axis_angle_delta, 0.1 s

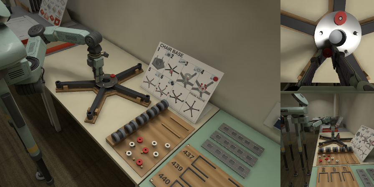R 576 -28 82, 0 0 -100, -1 -100 0, 26. Base. Camera 40 -884 828, 55 51 -66, 71 -70 6

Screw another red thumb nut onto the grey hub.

position: 0.0 -0.1 0.1; rotation: 0.00 0.00 -1.00 30.0; gripper: 1.7
